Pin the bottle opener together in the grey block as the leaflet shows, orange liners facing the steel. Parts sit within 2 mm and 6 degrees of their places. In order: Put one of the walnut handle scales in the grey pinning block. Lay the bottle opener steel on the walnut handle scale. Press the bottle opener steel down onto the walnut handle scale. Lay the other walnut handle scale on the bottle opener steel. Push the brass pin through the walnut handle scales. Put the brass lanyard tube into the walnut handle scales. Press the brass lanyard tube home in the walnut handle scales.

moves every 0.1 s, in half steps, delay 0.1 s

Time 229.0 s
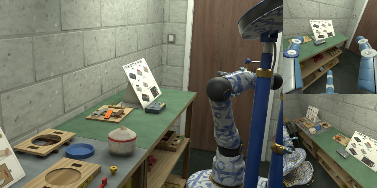C515 R614585641454516587584541537142t500418647i571541647m429541647e574575542

hold
R500496500
R500488500e500488500
R500476500e500474500
R500464500e500464500
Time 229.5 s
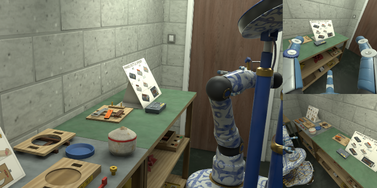C515 R614582640454516587584541537142t500418647i571541647m429541647e574573542

R500454500e500460500
R500450500e500458500
R500452500e500458500
R500458500e500458500
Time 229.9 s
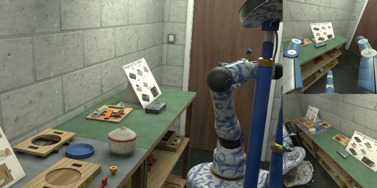C515 R614571640454516587584541536142t500418647i571541647m429541647e574563542

R499460502e500458500
R499460502e500460500
R500460500e500460500
R500460500e500460500
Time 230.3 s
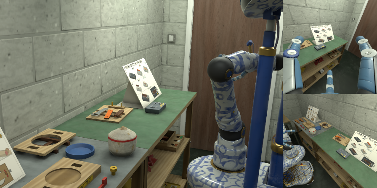C515 R614562641454516587584541537142t500418647i571541647m429541647e574554542

R500460500e500458500
R500458500e500458500
R500458500e500460500
R500462500e500460500
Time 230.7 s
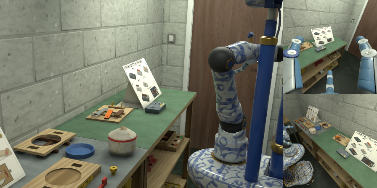C515 R614553640454516587584541537142t500418647i571541647m429541647e574545542

R500460500e500458500
R502462501e500458500
R500468500e500460500
R500478500e500470500
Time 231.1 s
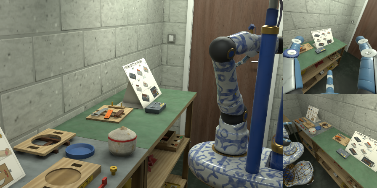C515 R614545640454516587584541537142t500418647i571541647m429541647e574536542

Re500486500
hold
hold
hold
R498500503500498500500
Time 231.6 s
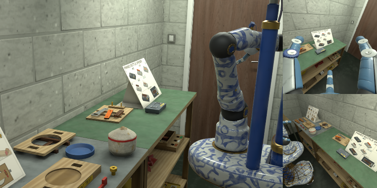C515 R614544640454516587584541537142t500418647i571541647m429541647e574534542

R493502510499496502500
R486506520498492503500e523492499
R478512528495486504500e536488498
R469516534495482504500e547486503
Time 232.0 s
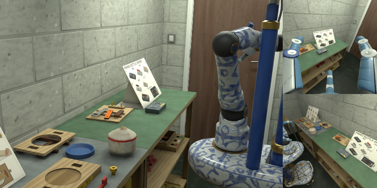C515 R611545644448517584580543541142t500418647i571541647m429541647e579532543

R456520543494478505500e553484508
R443526548491474506500e560480515
R429534550489470505500e563478524
R411540548489468505500e564478534
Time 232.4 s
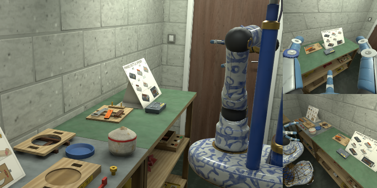C515 R598551655432520570569549553142t500418647i571541647m429541647e592528546

R393546543486466503500e561480542
R376556528482464495500e553484544
R360562513481462485500e545488543
R351564494484462477500e538490543
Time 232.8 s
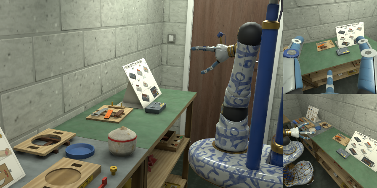C515 R570564661416531545555555563142t500418647i571541647m429541647e604524556

R346564476488460475500e528490544
R347562457493460475500e519492547
R354558440497462476500e508494545
R360556425500462476500e502494543
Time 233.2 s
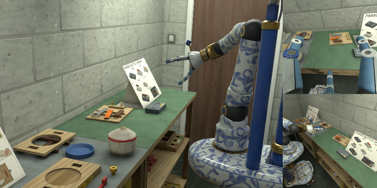C515 R536578652415549517544550575142t500418647i571541647m429541647e608522566

R371552413502462480500e496494541
R385546406504464483500e489496534
R401540405507468486500e486498527
R417534406508470488500e485498521
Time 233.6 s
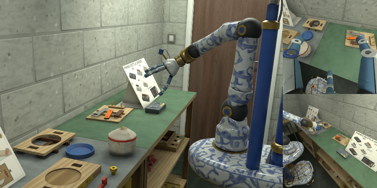C515 R509590632421561496529542586142t500418647i571541647m429541647e606521575

R430530411508474491500e483498517
R446522424507478493500e485498511
R461516437506482495500e487500508
R474512453504488498500e491500506
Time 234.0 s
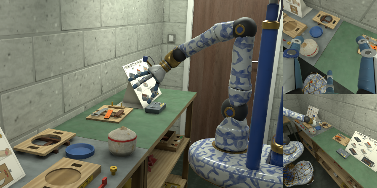C515 R496595614427567487516536592142t500418647i571541647m429541647e603521578

R485506473503492499500
R494502488
hold
hold
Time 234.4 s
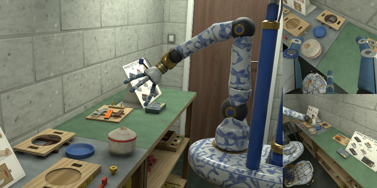C515 R494596610427567485513534593142t500418647i571541647m429541647e602521578

hold
R500502500t500504500i496498500m504498500
R500504500t500510500i491495500m508495500
Rt500512500i490494500m510494500
Rt500510500i491495500m509495500
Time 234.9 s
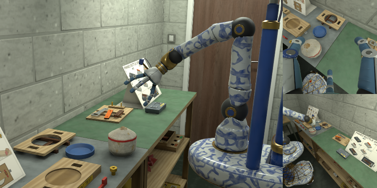C515 R494597610427567485513534593132t500426647i564537647m436537647e602521578

R500500500t500507500i491495500m509495500
Rt500505500i491495500m509495500
Rt500505500i491495500m509495500
Rt500506500i491495500m509495500 B502497500
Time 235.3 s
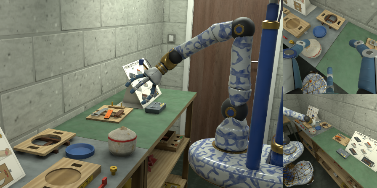C515 R494597610427567485513534593108t500436647i553530647m447531647e602521578

Rt500507500i491494500m509495500 B505490501
Rt500508500i490494500m510494500 B509482503
Rt500508500i490494500m510494500 B513475504
Rt500508500i490494500m510494500 B516467505
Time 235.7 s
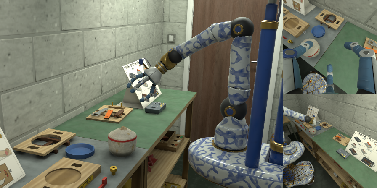C515 R494597616427567485512534593085t500445647i541524647m458524647e602521587

Rt500508500i489494500m511494500 B519461506
Rt500509500i489494500m511494500 B523455507
Rt500512499i494496499m510494499 B526450507
Rt500512499i495497499m505497499 B528446508
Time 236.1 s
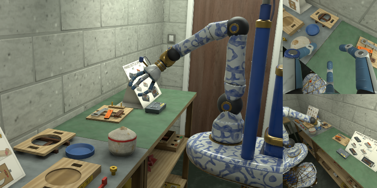C515 R494597634428567483510534593058t500456647i529517647m471517647e602521608

Rt500512500i496498500m503498500 B529442509
Rt500501500i497498499m503498499 B530440509
Rt500510497i484491494m516491494 B531439509
Rt500504500i499500500m501500500 B531440509
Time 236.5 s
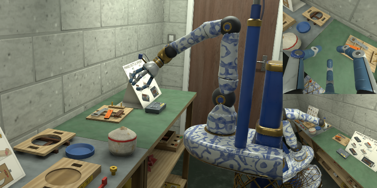C515 R493597660428567481508534594043t500466646i524514646m477513646e602521638

Rm496502502 B529443508
Rt500500502 B528444508
B527448508
R500500500t500501500 B525451508
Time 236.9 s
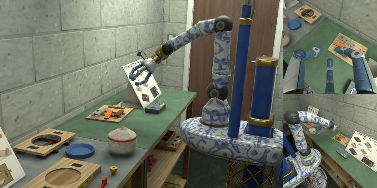C515 R491597685429567479505534594039t500471647i523514646m476513647e600521665

B522457506
B518464505
B514471504
B511478503
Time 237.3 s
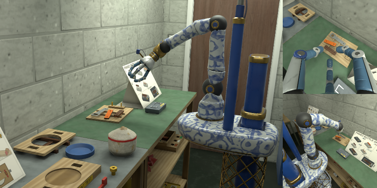C515 R489597703429567478503534594039t500472647i524514646m476514647e599521683

B507486502
hold
hold
hold
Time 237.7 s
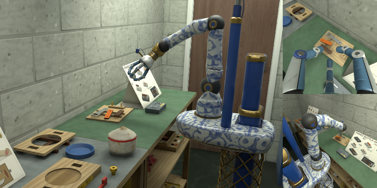C515 R489597708429567478503534594039t500472647i524514646m476514647e599521687

hold
hold
hold
R491508495
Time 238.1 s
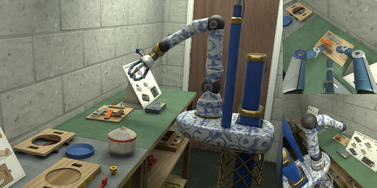C515 R489597708429567478503534594039t500472647i524514646m476514647e599521687

R483520489
R470534480500500494500
R458546472500498487500
R454548471504496477500
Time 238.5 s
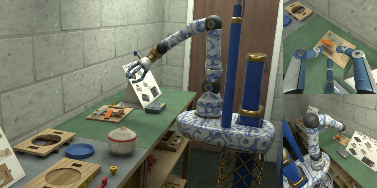C515 R484603705432569477504534594039t500472647i524514646m476514647e591521690

R454546471505496470500
R455544472503496466500
R455546472503496466500
R455546472503496466500
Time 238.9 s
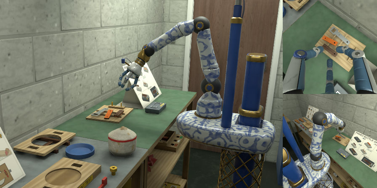C515 R474614698451584477508531595039t500472647i524514646m476514647e573526694

R455544472504496464500
R455546472504496464500
R454548471503496466500
R452548470503496466500
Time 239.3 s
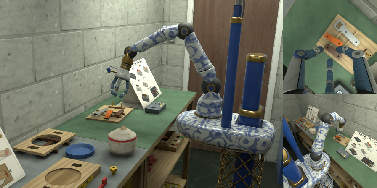C515 R465625692477595478513526596039t500472647i524514646m476514647e551537694

R455548472503496469500
R461552475503498481500
R472550481501500493500
R485536490
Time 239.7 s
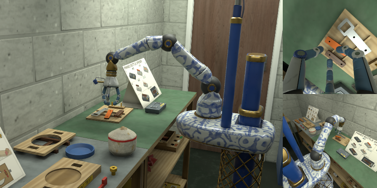C515 R456637686497598479515521597039t500472647i524514646m476514647e534551691

R495524496
R500510500
R500502500
hold
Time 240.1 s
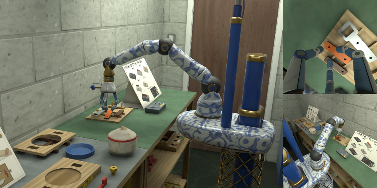C515 R455641685497598479515521597039t500472647i524514646m476514647e533553691

hold
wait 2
R500510500
R500520500502502501500
R500528500
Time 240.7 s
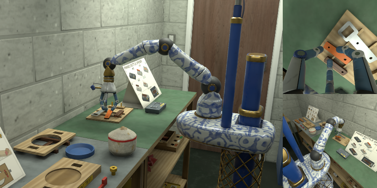C515 R455643685497598479515521597039t500472647i524514646m476514647e533553691

R503530500503502500500
R503526500
R500518500500500500500
hold
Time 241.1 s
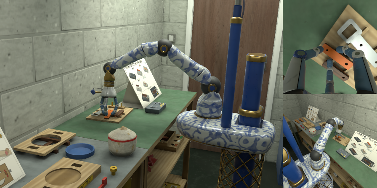C515 R455649685497598480517520597039t500472647i524514646m476514647e532555691

hold
hold
Ri494496500m506497500
hold
hold
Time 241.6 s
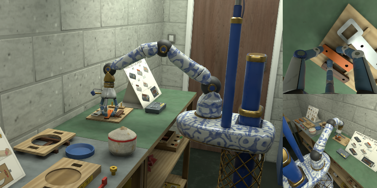C515 R455649685496598480517520597036t500472647i521512647m478512647e532555691

Ri496498500m505498499
Ri494498499m507497498
Ri492498498m509497497
Ri490498497m511497496
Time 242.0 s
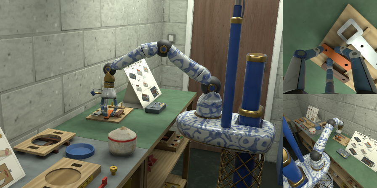C515 R455649685496598480517520597032t500472647i520510648m480510647e532555691

Ri489499496m512497495
Ri487500495m513498495
hold
hold
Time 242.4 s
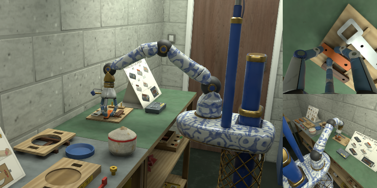C515 R455649685496598480517520597032t500472647i520510647m481510647e532555691

R500492500
R500480500
R502466501
R507456504500498500500
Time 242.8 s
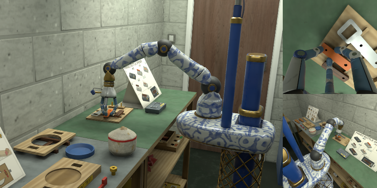C515 R455646685496598480517520597032t500472647i520511647m481510647e533553691

R526450519500488500500
R544452535501474498500
R552470541501452496500
R553490540502432494500
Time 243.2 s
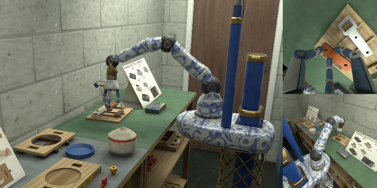C515 R462636690499598481502519598032t500472647i520511647m481510647e539547694

R552500541504424495500
R552498541504422495500
R553500540502420494500
R551500539501422496500
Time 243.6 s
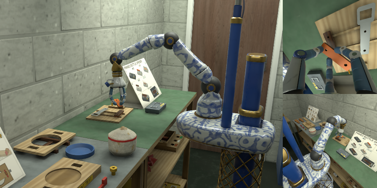C515 R474636699511598487448517584032t500472647i520511647m481510647e542544698

R551500539500422497500
R551500539501422496500
R551500538500422494500
R551500539500422494500
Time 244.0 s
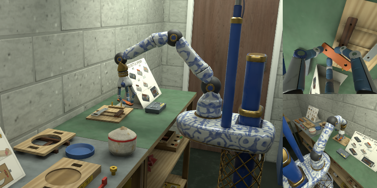C515 R485636708519598497410518540032t500472647i520511647m481510647e548540701

R553500540500422494500
R551498538498422493500
R551498539499422492500
R551500539501424493500
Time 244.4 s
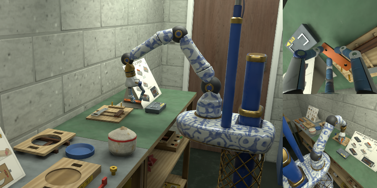C515 R497636717521597508404522481032t500472647i520511647m481510647e556535703

R553500537502424491500
R554498538502422491500
R553498537502424491500
R556500540502426491500
